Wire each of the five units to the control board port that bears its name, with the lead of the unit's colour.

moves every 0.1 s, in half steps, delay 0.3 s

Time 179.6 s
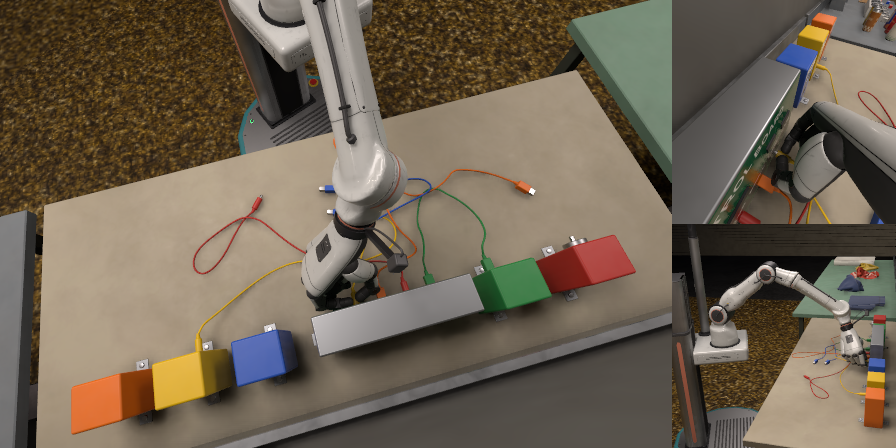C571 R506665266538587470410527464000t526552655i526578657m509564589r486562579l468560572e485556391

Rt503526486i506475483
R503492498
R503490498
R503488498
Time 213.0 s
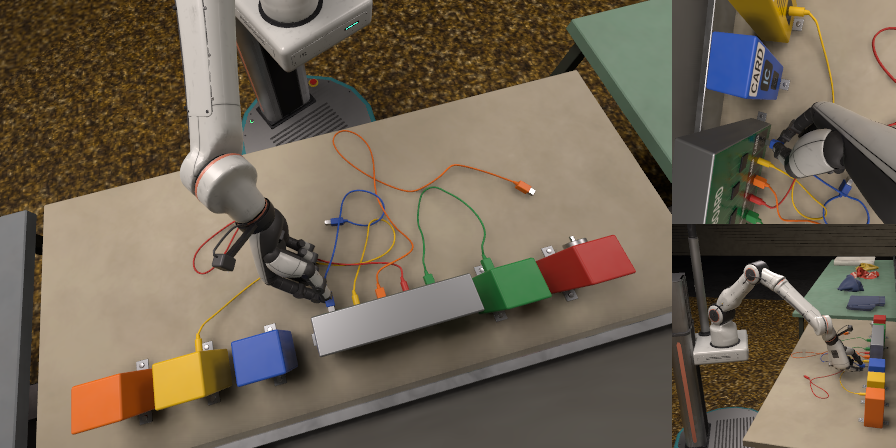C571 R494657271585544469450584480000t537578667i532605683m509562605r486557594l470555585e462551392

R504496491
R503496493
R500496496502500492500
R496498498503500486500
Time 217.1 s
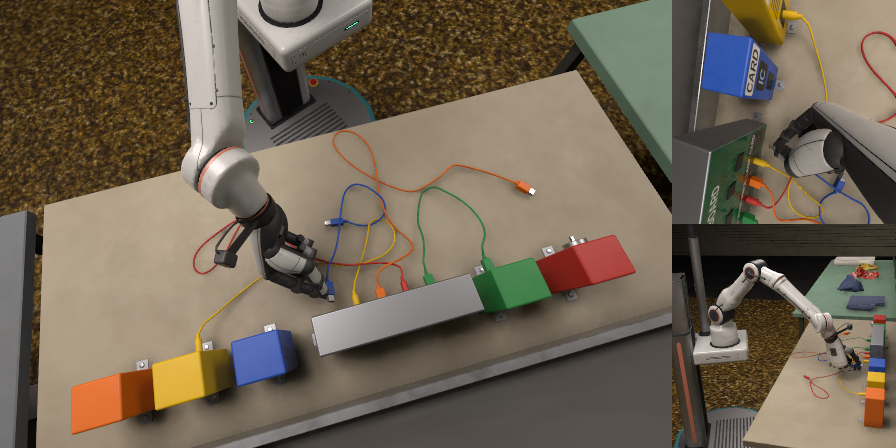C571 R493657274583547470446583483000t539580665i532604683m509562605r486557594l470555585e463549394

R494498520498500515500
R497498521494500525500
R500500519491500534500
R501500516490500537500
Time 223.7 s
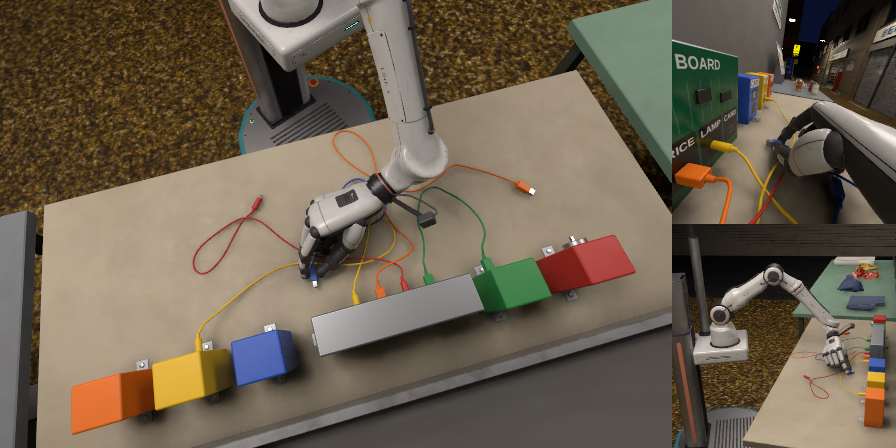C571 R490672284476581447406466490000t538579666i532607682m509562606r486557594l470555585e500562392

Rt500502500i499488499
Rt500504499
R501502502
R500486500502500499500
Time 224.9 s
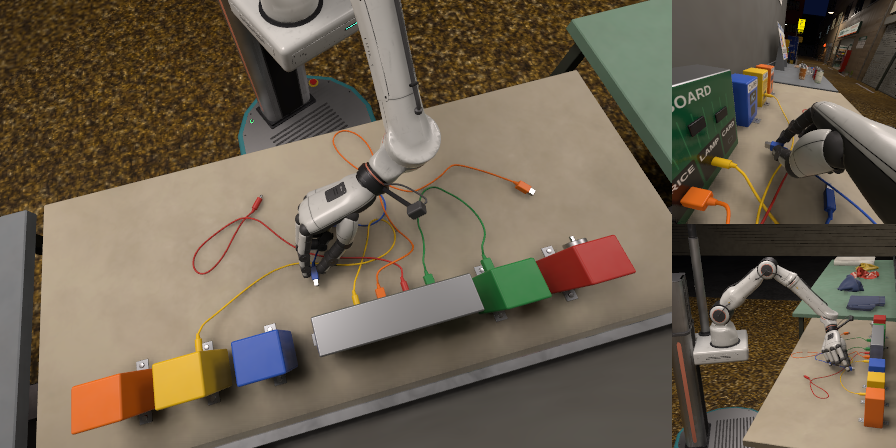C571 R490665285493586449402485488000t534574670i532603683m509562606r486557594l470555585e493551398

R491484501507496463500
R490488504507496463500
R490488504507496465500
R491488501507496465500
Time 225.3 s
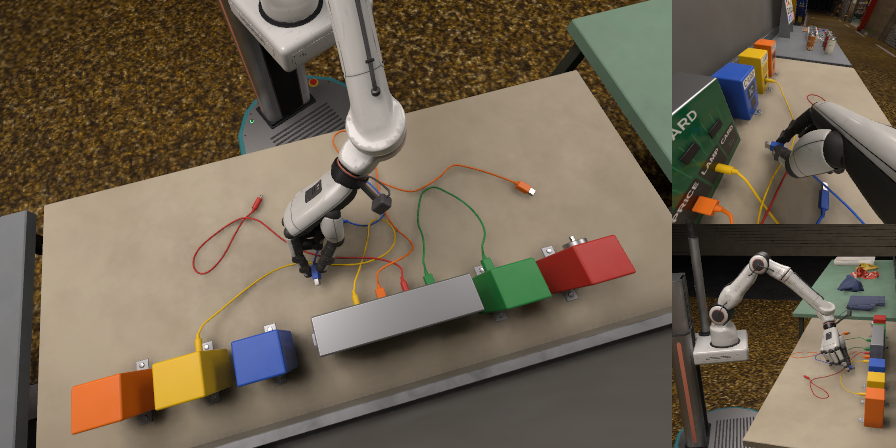C571 R491662285521587455402516486000t534574670i532602683m509562606r486557594l470555585e482542404

R491488501508496464500
R489490502507496463500
R489490502507496463500
R489492502508496464500
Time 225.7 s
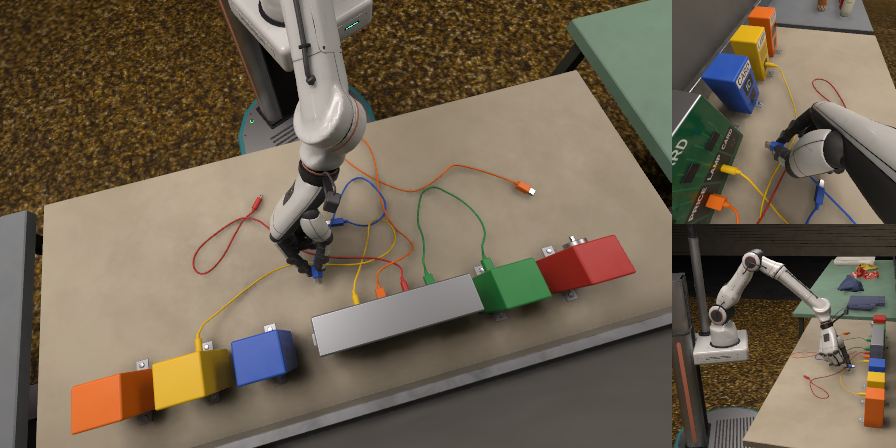C571 R490659285544580459410542485000t534574670i532602683m509562606r486557594l470555585e475539406

R489490502507496463500
R489492502507496463500
R491494501506494464500
R491494501506494464500
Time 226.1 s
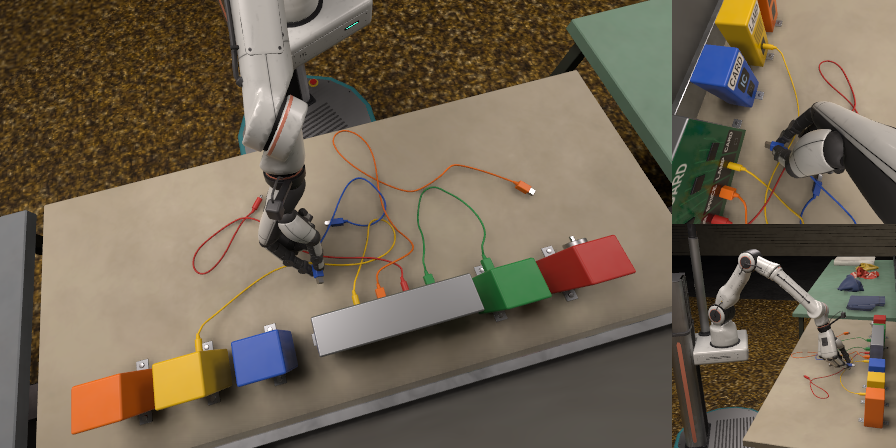C571 R489657285565567464425565486000t534574670i532602683m509562606r486557594l470555585e467540405

R492492503506496464500
R494494501505496466500
R497494502505496471500
R510490508503498482500
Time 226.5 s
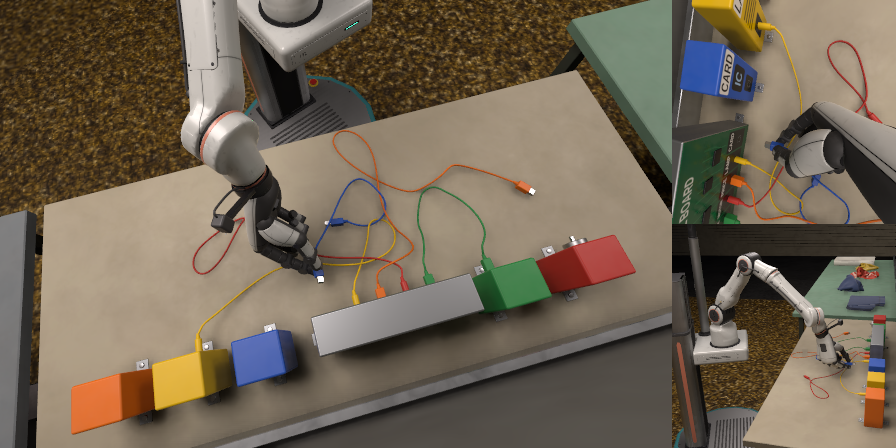C571 R488655285580552468443581488000t534574670i532602683m509562606r486557594l470555585e462542402

R521486511
R520488509
hold
R500498504
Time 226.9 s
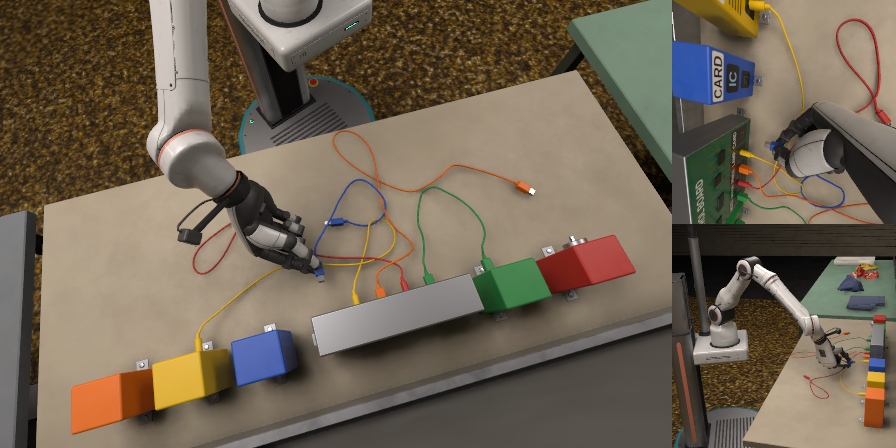C571 R489652285589535471461591489000t534574670i532602683m509562606r486557594l470555585e458544399

hold
R500498500502498499500
R499506491503500498500
R497516480505500497500
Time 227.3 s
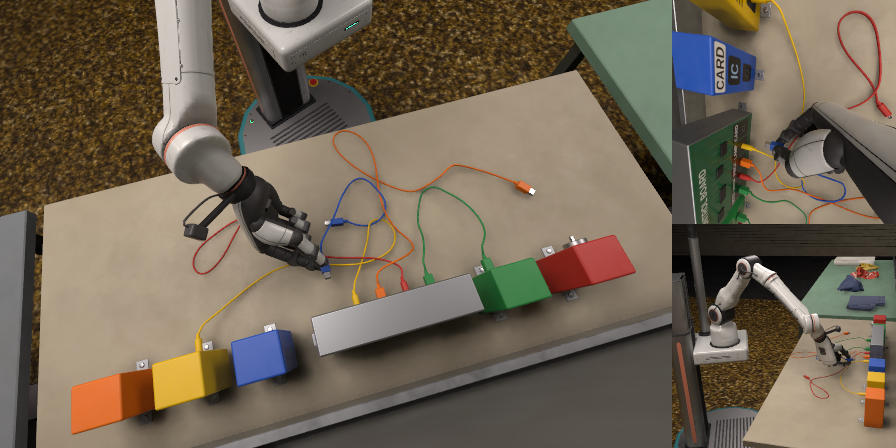C571 R490651286589535471461591489000t534574670i532602683m509562606r486557594l470555585e458544400

R501522467509500492500
R502522454513502490500
R504516453512502493500
R505504459507502496500
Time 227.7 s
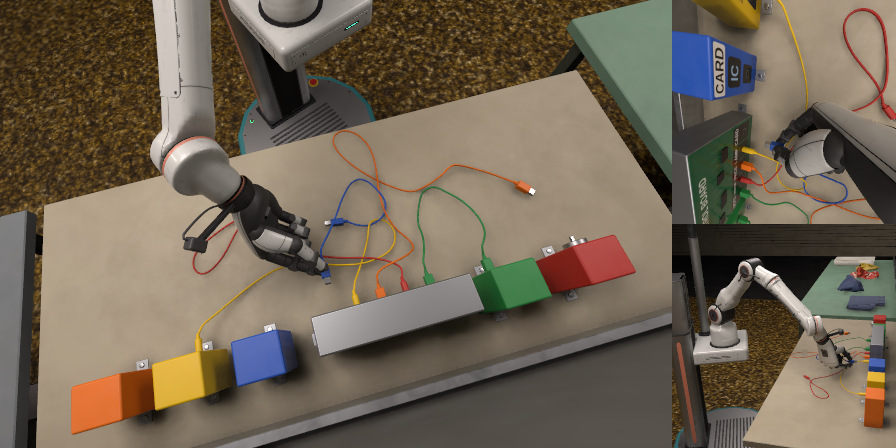C571 R490654281590533473464593494000t534574670i532602683m509562606r486557594l470555585e457550394

R507498470
R506498480
R504498491
hold
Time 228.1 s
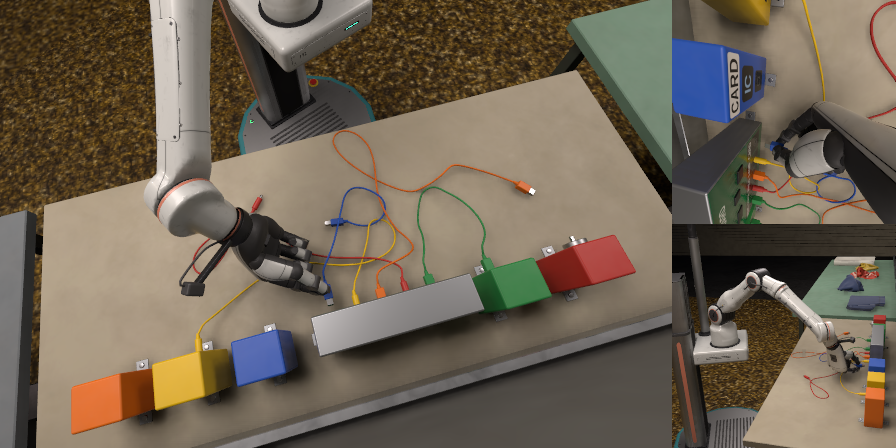C571 R492656272591532475467594500000t534574670i532602683m509562606r486557594l470555585e456560386

hold
R502498499495502496500
R503498493492502495500
R502498492
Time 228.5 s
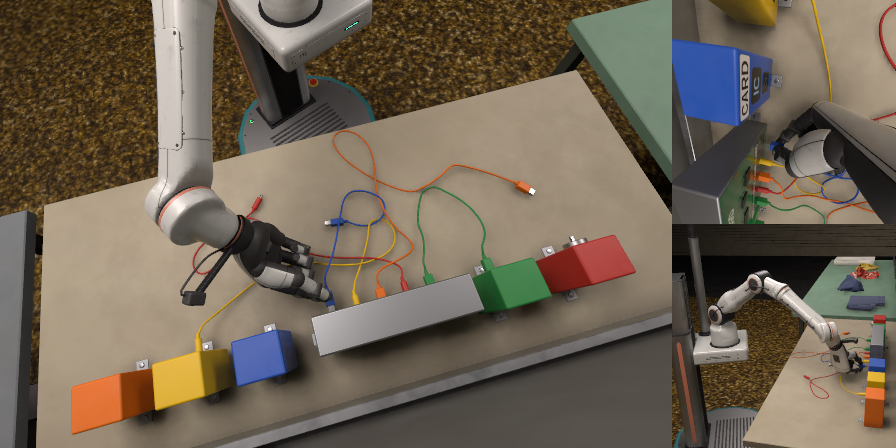C571 R492656270591532474467594500000t534574670i532602683m509562606r486557594l470555585e457561385

R501498494498500497500
R500500496501500490500
R498498497503502486500
R499496498499502498500
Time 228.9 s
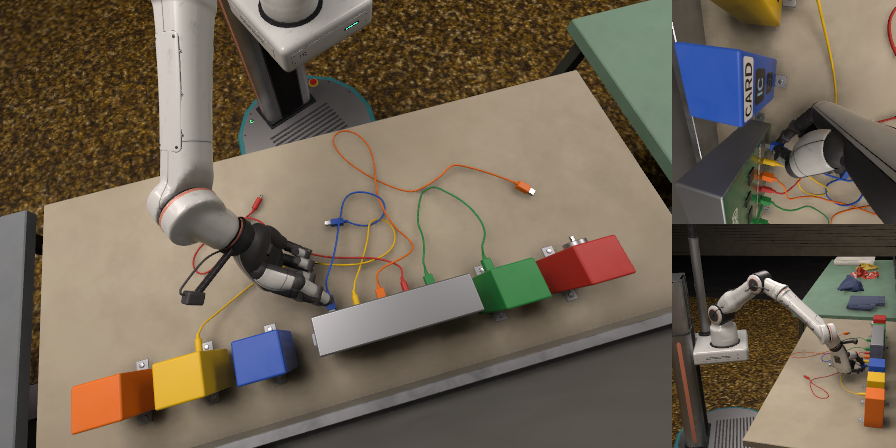C571 R493656268592528473470595497000t534574670i532603683m509562606r486557594l470555585e456562384

R504494502496500512500
R508492502495498519500
R507494500494500518500
R504496500498500504500
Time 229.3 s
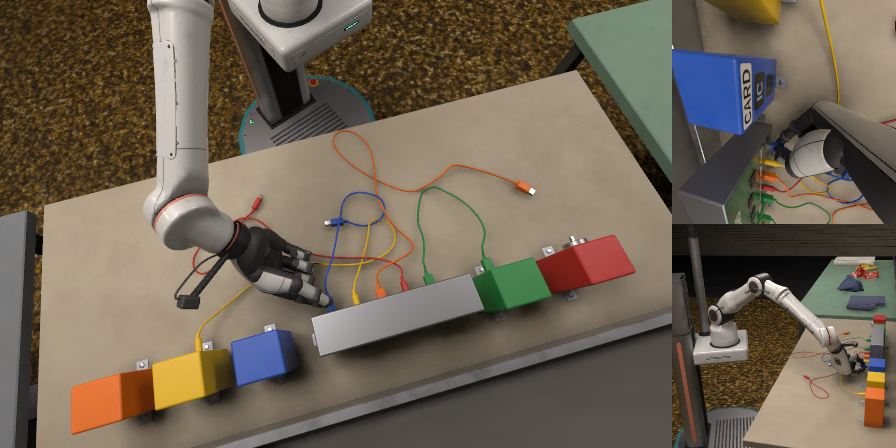C571 R492657268592527472471596498000t534574670i532603683m509562606r486557594l470555585e456563384

R501498497501500490500
R498498497501500490500
hold
hold
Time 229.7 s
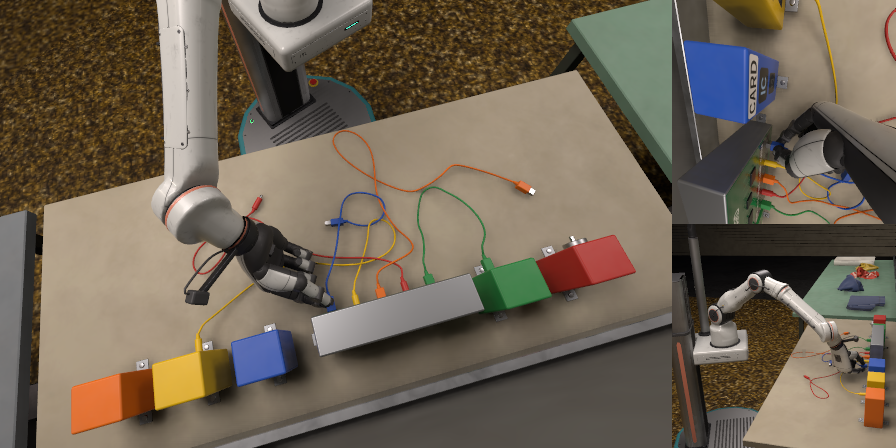C571 R493656268591531472466594497000t534574670i532603683m509562606r486557594l470555585e458561385

R504496500498502501500
R503496501498506501500
R501496497501502494500
R500498496504496488500
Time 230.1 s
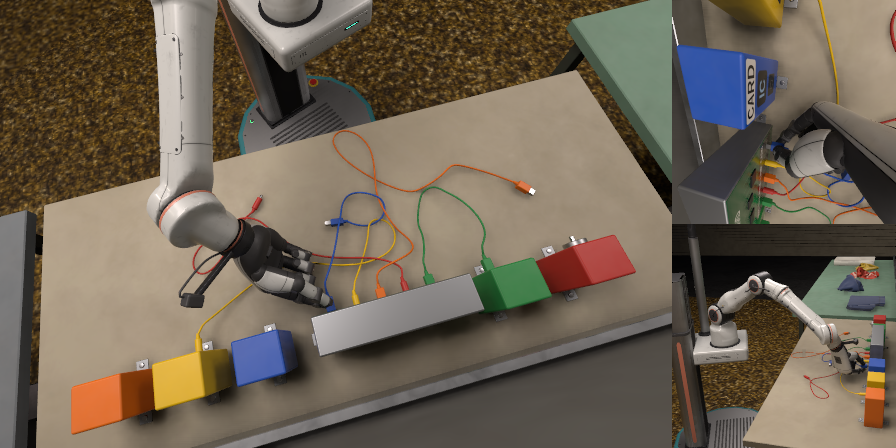C571 R492657267591529471469595497000t533574670i532603683m509562606r486557594l470555585e457562384

R500500496497498492500
R506498499490502504500
R512494500491506515500
R513492499495506522500
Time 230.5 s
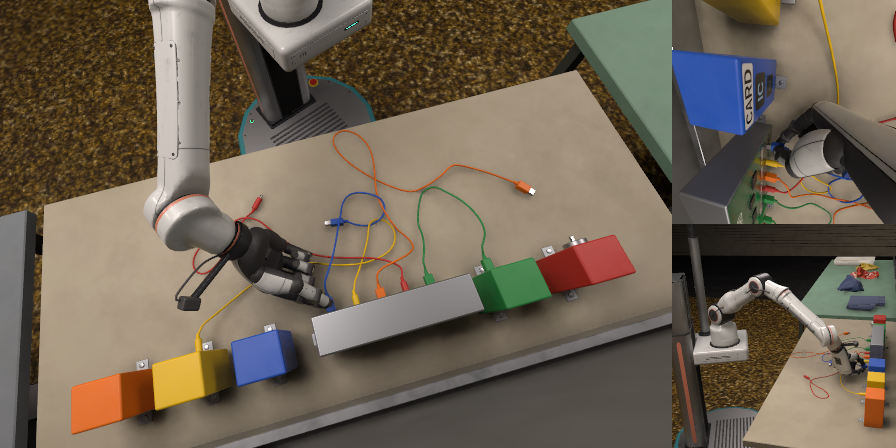C571 R492657267593525472474596500000t533574670i532603683m509562606r486557594l470555585e455564383

R511490495501502513500
R505492492506500499500
R501496490502498492500
R500498493497496492500
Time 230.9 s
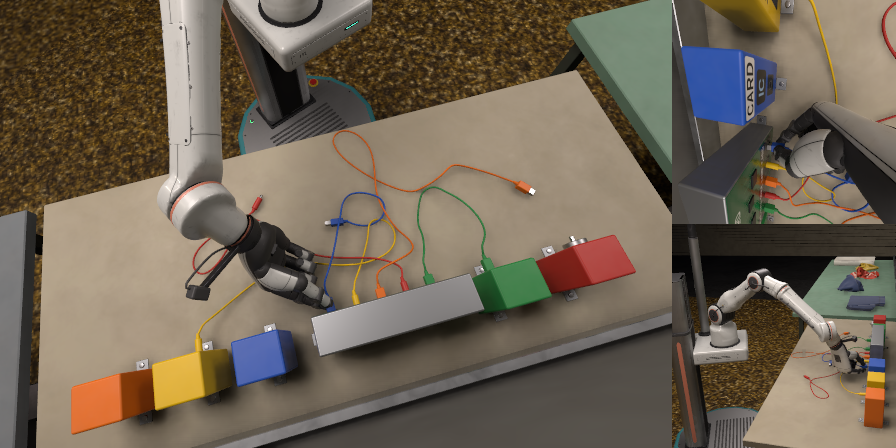C571 R493657267588534468463593497000t533575669i532603683m509562606r486557594l470555585e459559386

R502498496497498495500
hold
hold
R504496500500502500500
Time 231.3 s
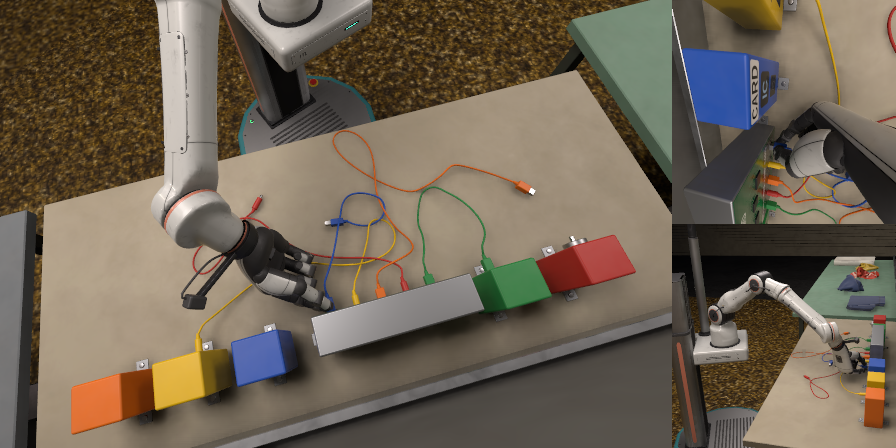C571 R493657265590530469468595498000t533575670i532603683m509562606r486557594l470555585e457562384

R506496501498508501500
R508494502498510508500
R510494501497508514500
R504496500496502505500
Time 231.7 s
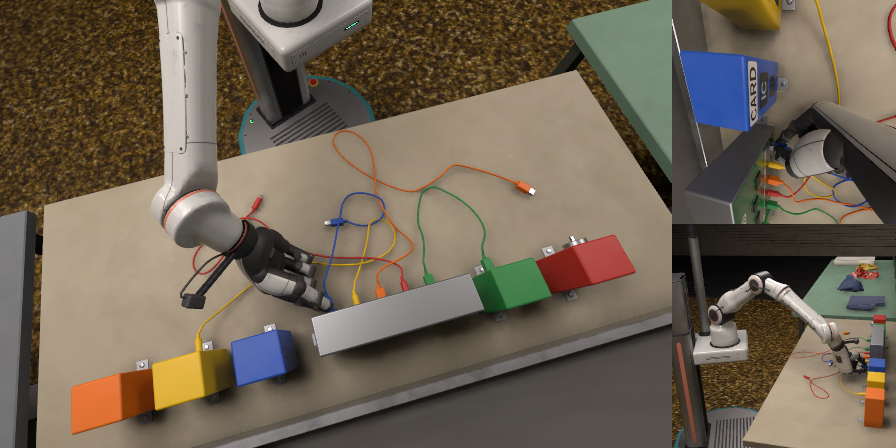C571 R493657265589530466468595499000t533575670i532603683m509562606r486557594l470555585e458561385

R501500497495496491500
R497502495498492482500
R495498491505490481500
R500494493509494492500
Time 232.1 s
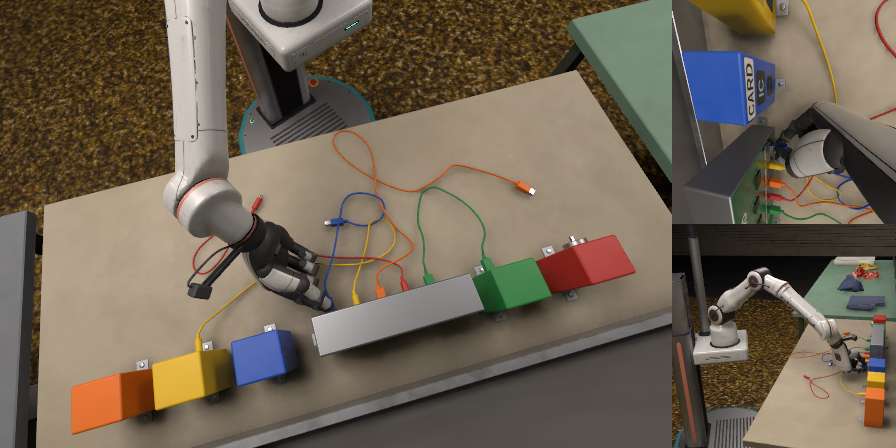C571 R493657266588531464466594498000t533575670i532603683m509562606r486557594l470555585e459559386

R506492494506500506500
R510494496498502508500
R507498500491502505500
R507498503
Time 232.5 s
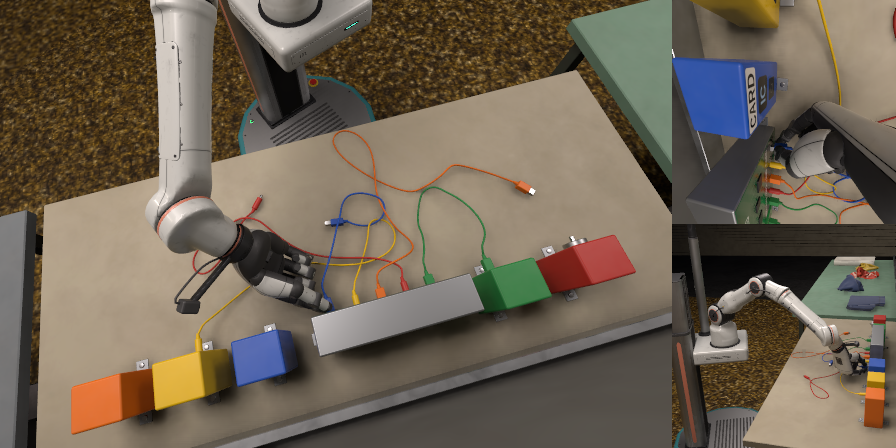C571 R492656264590528468471596503000t533575670i532603683m509562606r486557594l470555585e457564383

hold
R504496500498500501500
hold
hold
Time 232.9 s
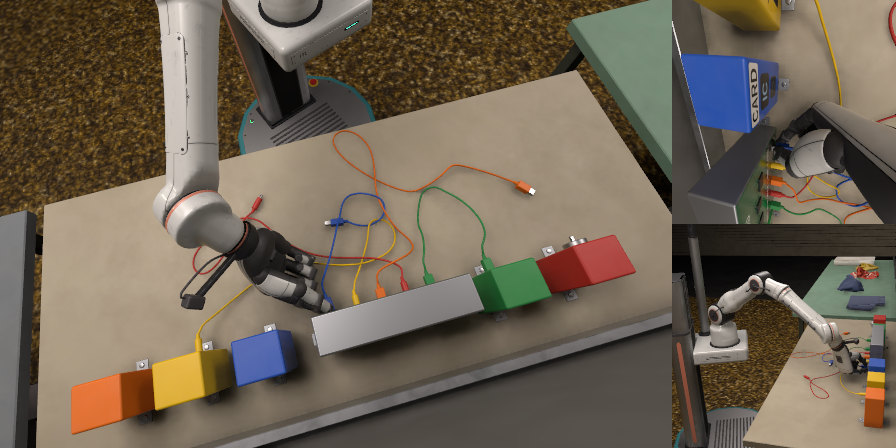C571 R493657264589529466469595500000t533575670i532603683m509562606r486557594l470555585e457562384

R502496503
R500496507500502500500
R501498509500510500500
R502498511500516500500
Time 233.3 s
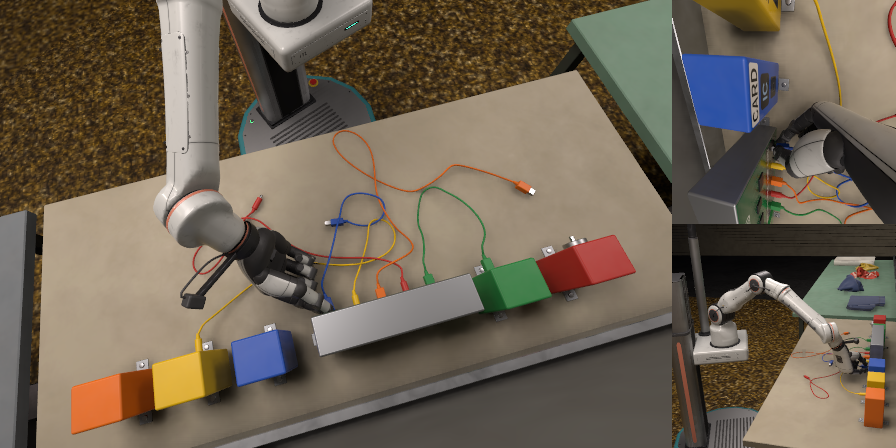C571 R493656264589530466468595500000t534575670i532603683m509562606r486557594l470555585e458562384

R503496508500512500500
hold
hold
hold
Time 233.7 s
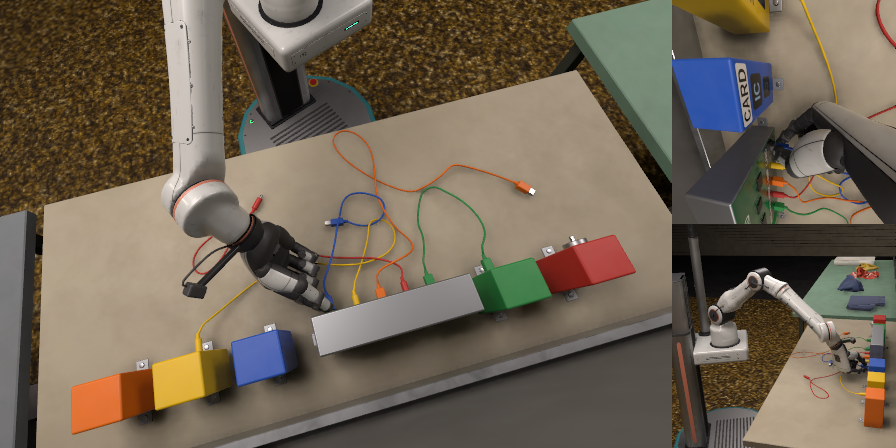C571 R493656265586530459469595502000t534574670i532602683m509562606r486557594l470555585e458559386

R500498500
R501498497499500503500
R503496498497500507500
R504496500498500508500
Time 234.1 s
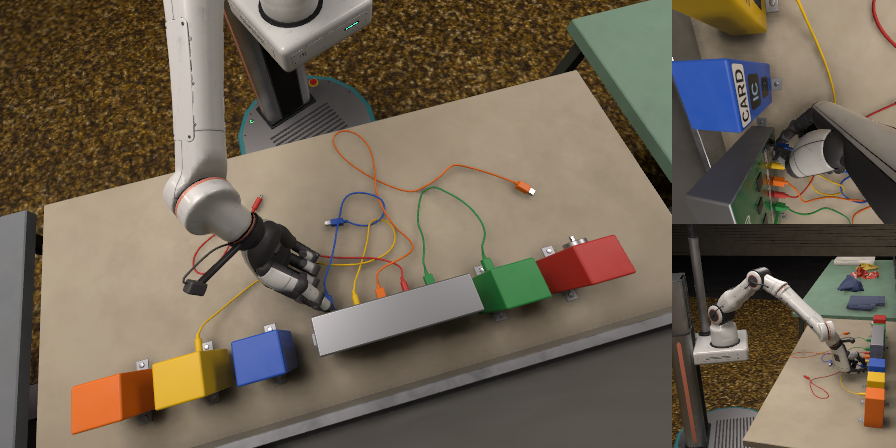C571 R493657265586530459469595503000t534574670i532602683m509562606r486557594l470555585e459558387

R502498499501500497500
R500498496502500487500
R500498496
R502498496498500501500
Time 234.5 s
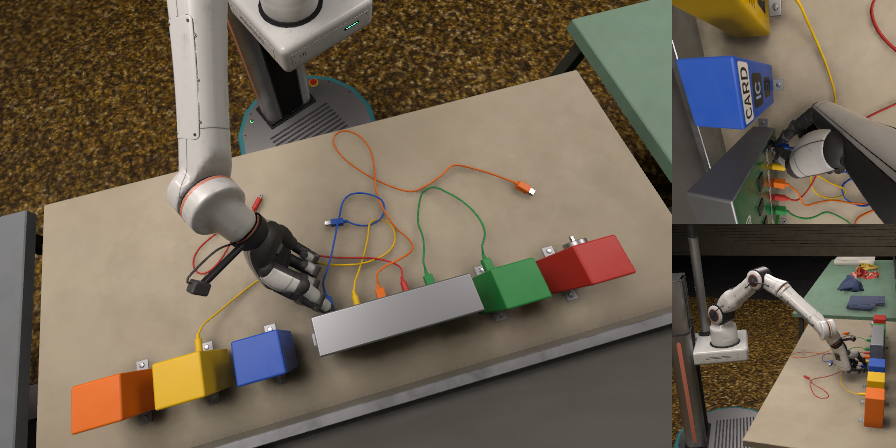C571 R493657265585532458466594502000t533574670i532602683m509562606r486557594l470555585e459558387

hold
R504496500
hold
hold
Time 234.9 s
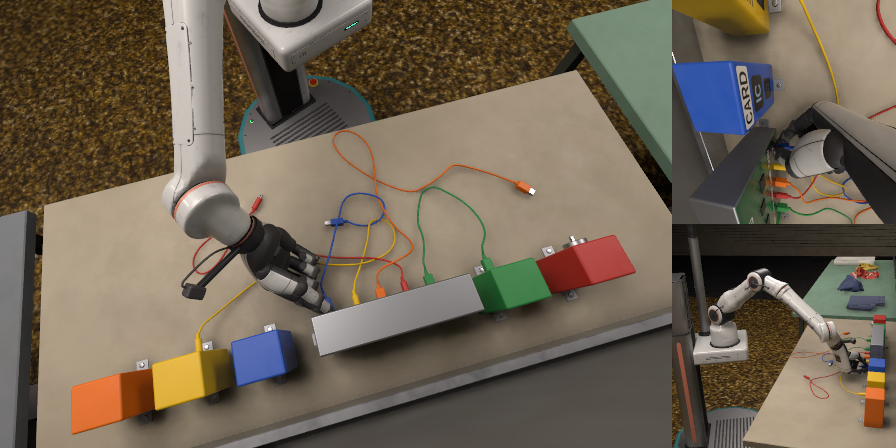C571 R493657264586530458468595503000t533574670i532603683m509562606r486557594l470555585e459559386

R506498499
R507498500
R510498501
hold
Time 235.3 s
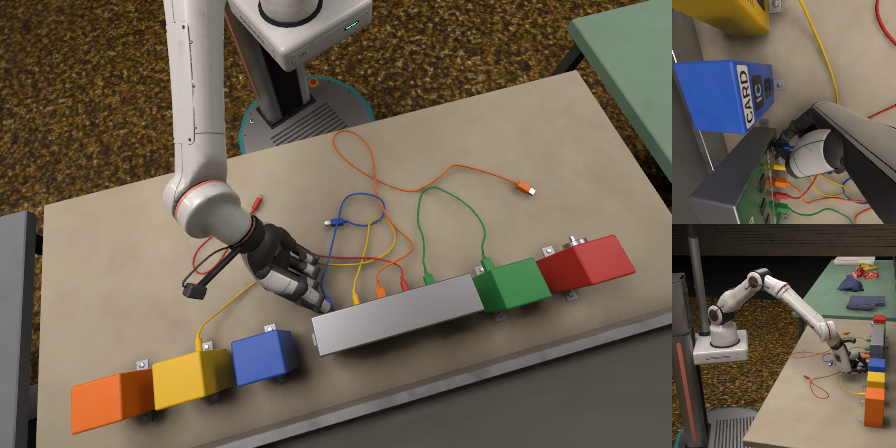C571 R493656264586530458468595503000t533574670i532603683m509562606r486557594l470555585e459559386

R511496498500498500500
hold
hold
R509500499
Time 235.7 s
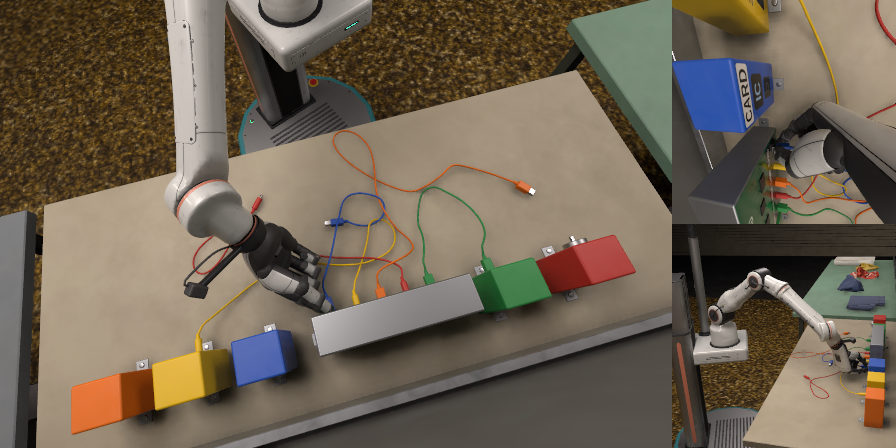C571 R493657264586530459468595503000t533575669i532603683m509562606r486557594l470555585e459559386

R509498499
hold
hold
R510494496506500501500
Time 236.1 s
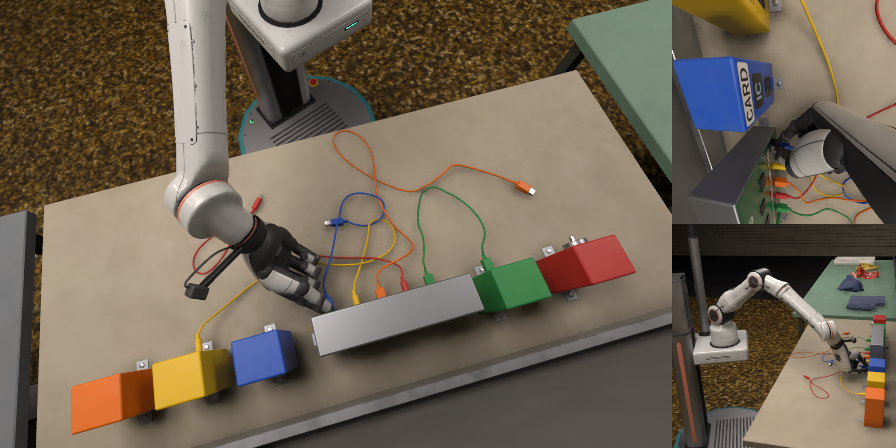C571 R493657264586530459468595503000t533575669i532603683m509562606r486557594l470555585e459559386

R509490495512500504500
R509490495513498513500
R511490495509498518500
R509492495508500505500
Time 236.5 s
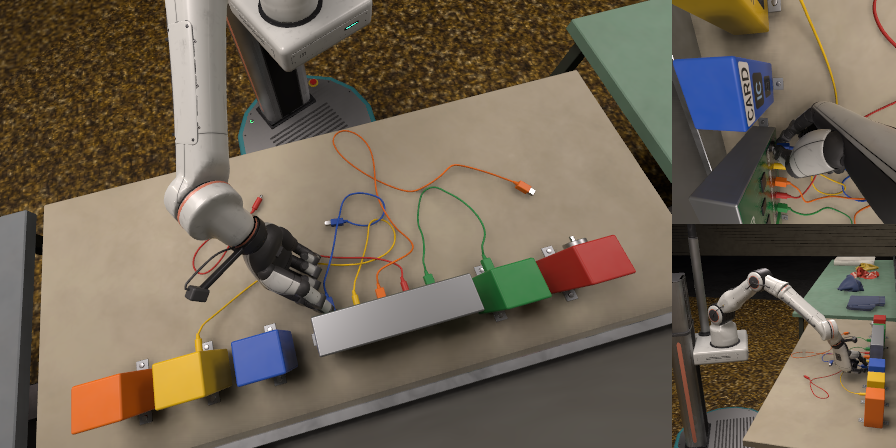C571 R494656264585534460466594508000t533575669i532603683m509562606r486557594l470555585e460560385

R504496495508500486500
R500500496505500478500
R501500497501500478500
R504498500497498495500
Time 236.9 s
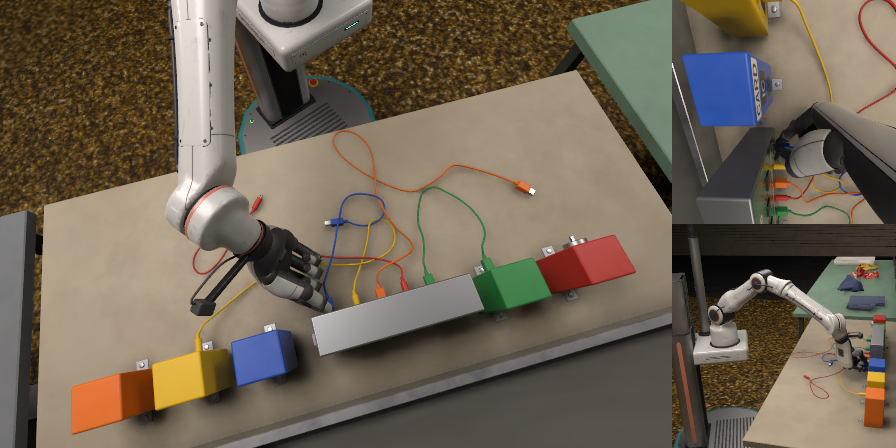C571 R494655263583541462461591514000t534576669i532604683m509562606r486557594l470555585e462561384

R509496499495498510500
hold
hold
R506498499498498501500
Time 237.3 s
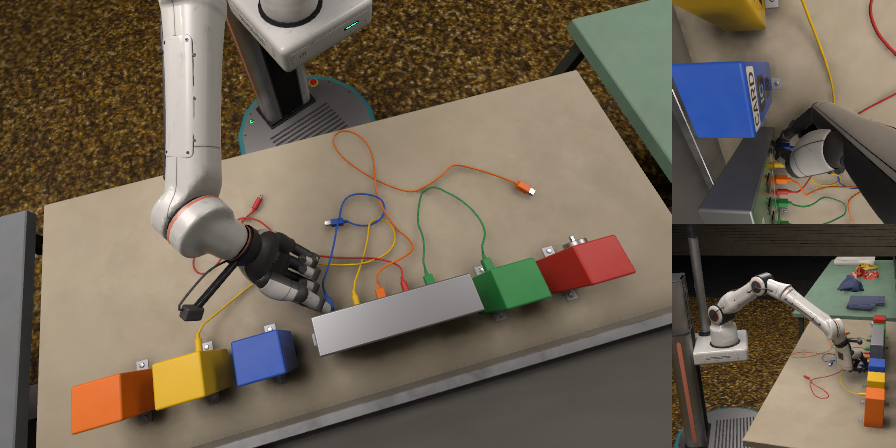C571 R493655263586535463468594515000t533575669i532604683m509562606r486557594l470555585e459564382

hold
hold
R509498499498504504500
R510498501495506508500
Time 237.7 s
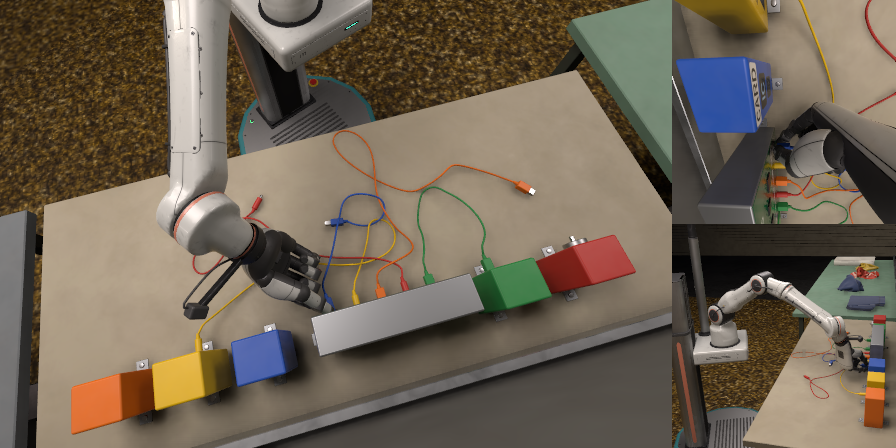C571 R494656263585538463465593514000t533576669i532604683m509562606r486557594l470555585e460563383

R510498501494504501500
R504500500495500491500
R500500496499494487500
R500498493503490486500
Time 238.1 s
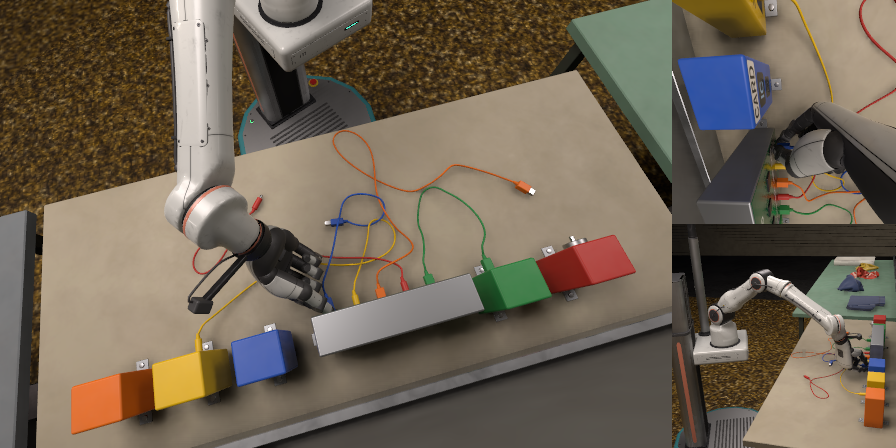C571 R494656263582539459463592513000t533576669i532604683m509562606r486557594l470555585e461560385

R505496492505494497500
R510496496504500507500
R511496498497502507500t505504497
R509498499494504501500t509506495
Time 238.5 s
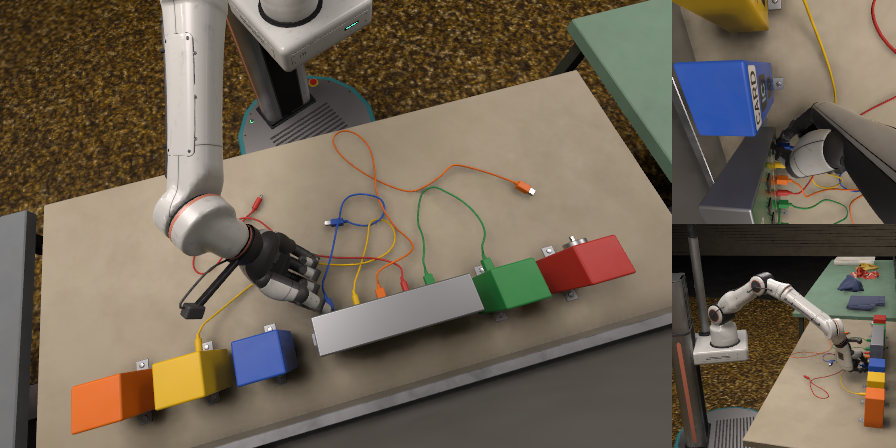C571 R493656262586535463468594514000t532576669i532604683m509562606r486557594l470555585e459564382

R507498500494502499500t507507494
Rt504509494
Rt501510494
Rt500511495
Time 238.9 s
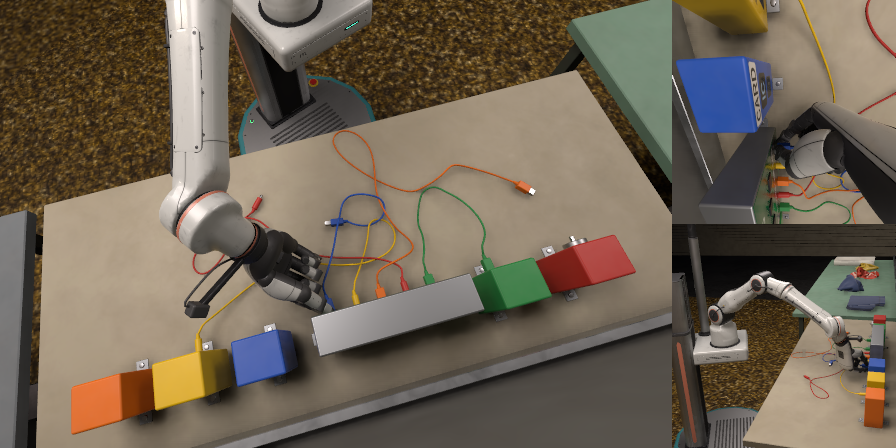C571 R494656263584537461465593514000t534576668i532604683m509562606r486557594l470555585e460563383

Rt504490505i500509500
Rt502473510i498509499
Rt500460512i496509499
Rt500456511i498509498
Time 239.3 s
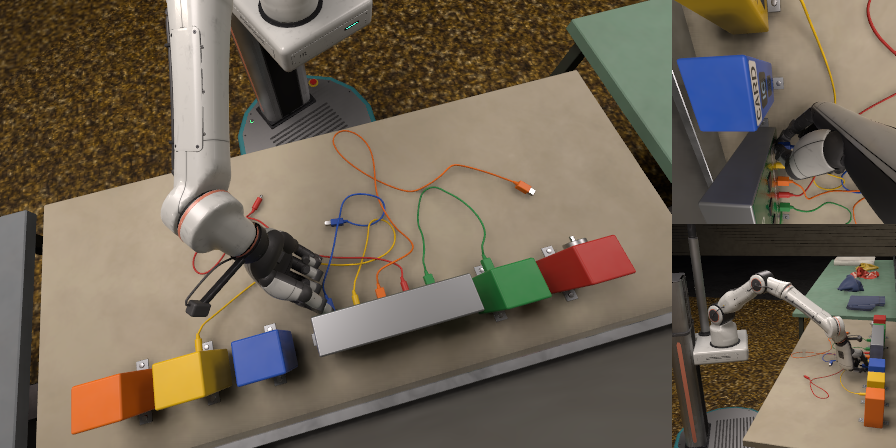C571 R494656262584537461465593513000t533577667i532606683m509562606r486557594l470555585e460562384

Rt501453508i501503499
Rt502454507i502500500
Rt504460506i503497500
Rt506466505i502498501
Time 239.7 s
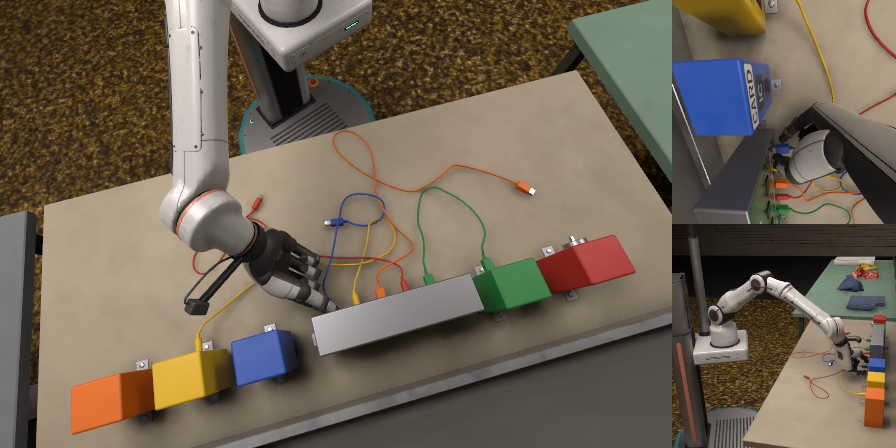C571 R493657263584537461465593513011t528557674i530616681m509562606r486557594l470555585e460562384

Ri500499500
hold
R520488490
Rt506468504
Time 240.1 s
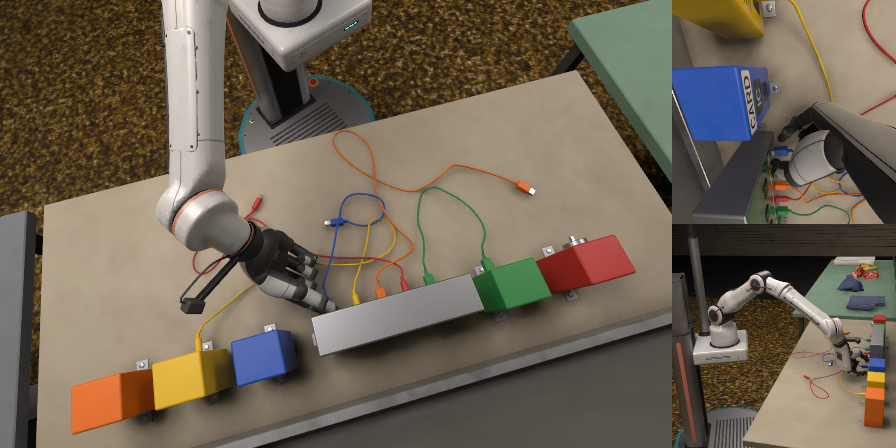C571 R492657263584537461465593513015t527551676i533614682m509562606r486557594l470555585e459562384

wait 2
R514490492
R506490491
R496492493
R487490494t507471504
R485484495t507474503
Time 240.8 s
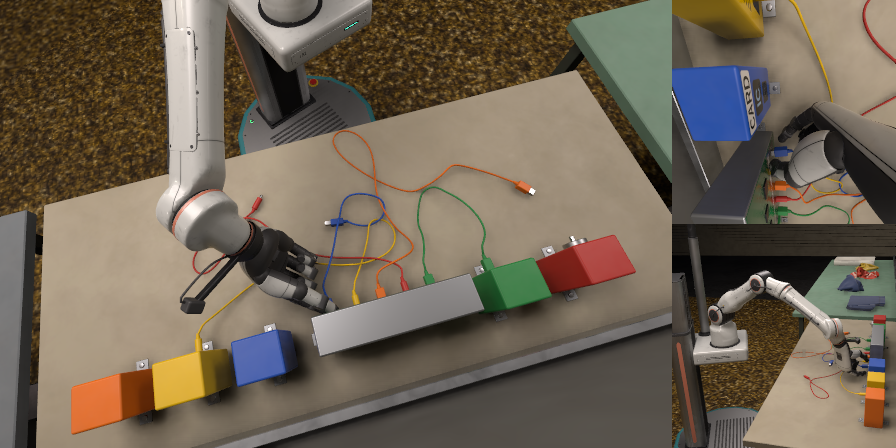C571 R492657263584537461465593513018t527549676i532614682m509562606r486557594l470555585e459562384

R485478495t508476501
R490480495t508477500
Rt508474499
Rt508472499
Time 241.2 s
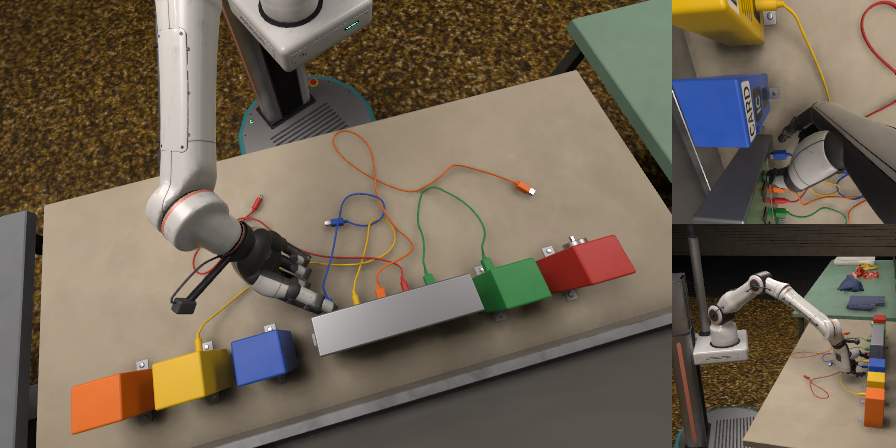C571 R488656264585537462465593512037t524529680i532614682m509562606r486557594l470555585e458562384

Rt508470499
R502480496t500475497i491518497
R504466495497502502500t500483496i490514496
R507460496496500509500t502490497i491506497
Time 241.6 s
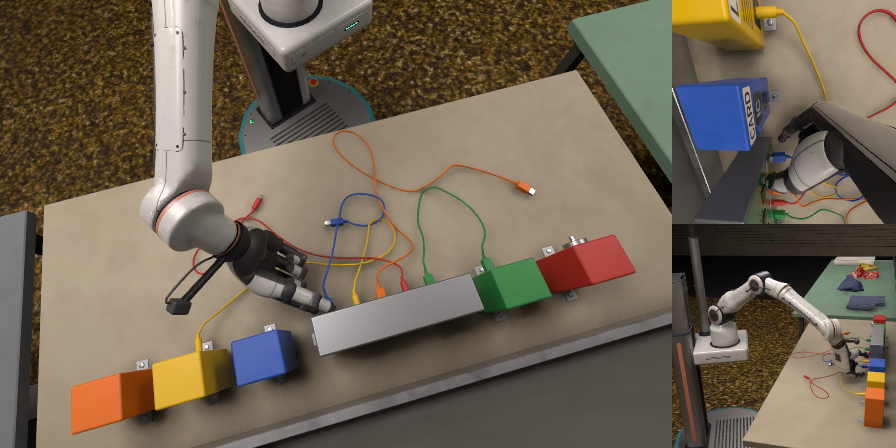C571 R487657264585538462464593512043t522524680i532614682m509562606r486557594l470555585e457562384

R511474503498496520500t502501499i497495499
R514482508496492531500t501506500i499490500
R516492511493490535500t501511500i500490500
R516498511492490536500t501511499i500490497
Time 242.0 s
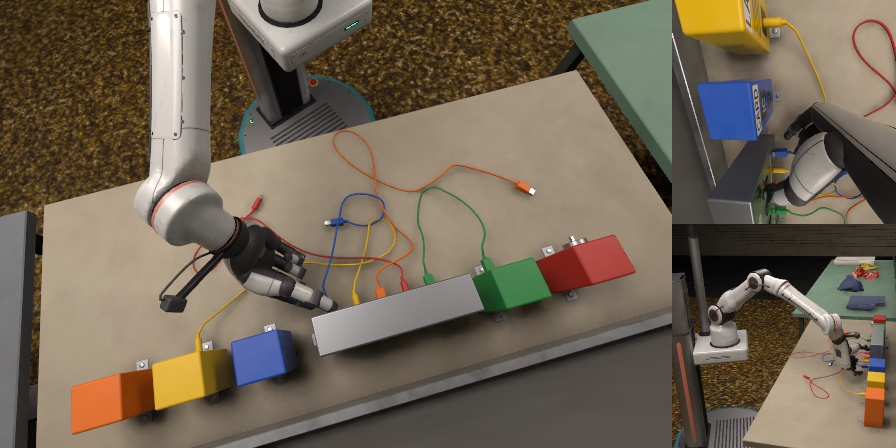C571 R487651263582543462458590509064t520508677i521624678m509562606r486557594l470555585e459558386

R516502511492490536500t500509495i500489487
R516502511490490537500t500509489i501488480
R514504510489492535500t501509483i502490482
R511506510489492535500t500504490i502490491
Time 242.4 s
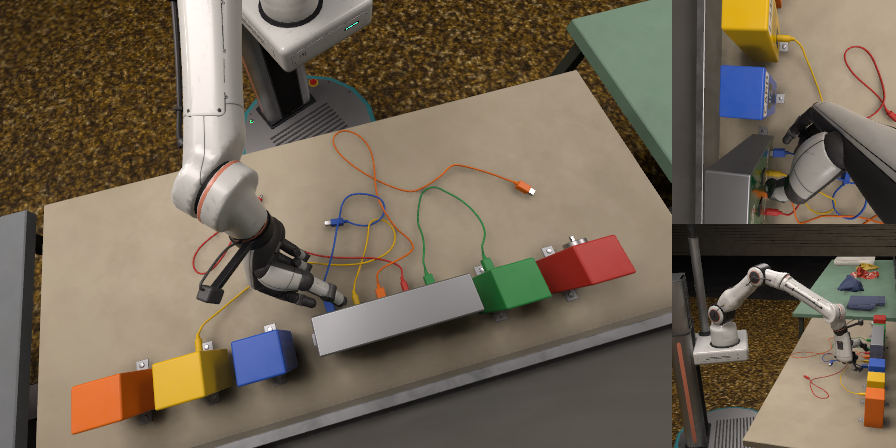C571 R490651265571561465435576500044t522520675i521609674m509562606r486557594l470555585e466553390

R511508510489490535500t501504490i502490497
R512508509488490533500t502508494i501494500
R512512509486492534500t502512494i501495500
R510514508485492533500
